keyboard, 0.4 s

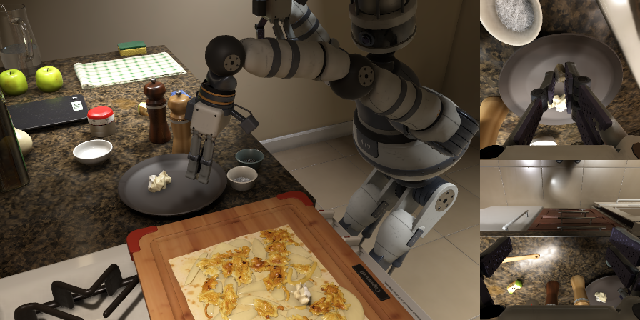R 74 353 1049, 0 100 0, 40 0 -92, 120. L -82 473 734, -24 97 -4, -29 -11 -95, 13. Camera 529, -1 52 85, 100 1 0

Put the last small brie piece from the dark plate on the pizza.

L> d3 r11 s7 q1 j2 x1
